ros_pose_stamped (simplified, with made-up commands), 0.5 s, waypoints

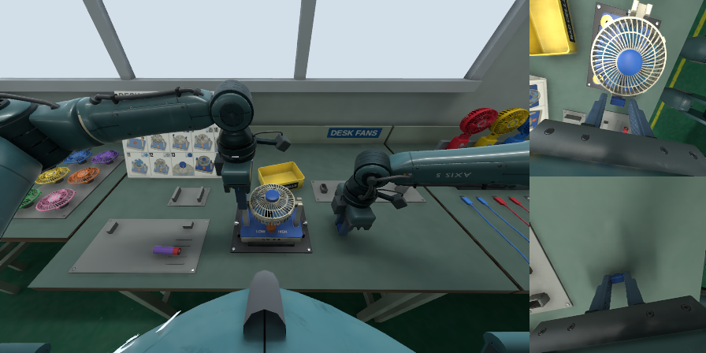R 384 -213 18, 0 0 -100, -100 0 0, 23. L 386 49 141, 1 0 -100, -100 1 -1, 37. Base. Head 0 42. Camera 113 0 449, 74 0 -67, 0 -100 0
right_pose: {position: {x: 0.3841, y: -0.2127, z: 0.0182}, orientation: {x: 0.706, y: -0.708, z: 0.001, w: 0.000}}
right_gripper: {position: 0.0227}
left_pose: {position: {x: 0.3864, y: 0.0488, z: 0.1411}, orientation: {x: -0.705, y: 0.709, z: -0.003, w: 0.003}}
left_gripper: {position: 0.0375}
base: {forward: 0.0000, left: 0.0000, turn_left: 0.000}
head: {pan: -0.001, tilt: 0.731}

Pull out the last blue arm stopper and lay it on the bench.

right_pose: {position: {x: 0.3840, y: -0.2129, z: 0.0165}, orientation: {x: 0.706, y: -0.708, z: 0.000, w: 0.000}}
right_gripper: {position: 0.0118}
left_pose: {position: {x: 0.3865, y: 0.0486, z: 0.1405}, orientation: {x: -0.705, y: 0.709, z: -0.002, w: 0.002}}
left_gripper: {position: 0.0115}
base: {forward: -0.0001, left: 0.0001, turn_left: 0.000}
head: {pan: -0.001, tilt: 0.730}
